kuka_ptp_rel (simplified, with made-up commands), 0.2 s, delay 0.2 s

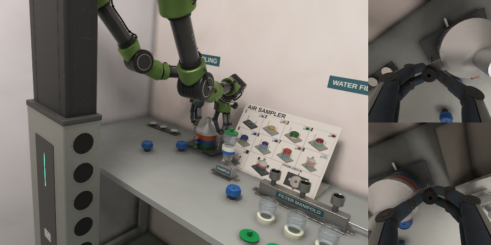R joints -10 24 66 34 -77 110, 618 -70 126, -2 -7 -100, -23 -97 7, 16, tips 0 -18 145, 12 15 146, -12 15 146. L joints -9 32 53 33 -100 67, 618 88 125, 4 5 -100, -54 -84 -7, 16, tips 0 18 145, 12 -15 146, -12 -15 146. Torso joints 825. Base. Camera -530 -871 582, 71 64 -30, 69 -72 9

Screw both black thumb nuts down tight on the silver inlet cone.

R: PTP_REL {A1 -1.47, A2 -0.95, A3 1.49, A4 -10.28, A5 4.12, A6 19.07}
R: GRIP(1.4)
L: PTP_REL {A1 -1.25, A2 2.45, A3 -4.54, A4 -8.05, A5 -2.27, A6 -14.90}
L: GRIP(1.2)
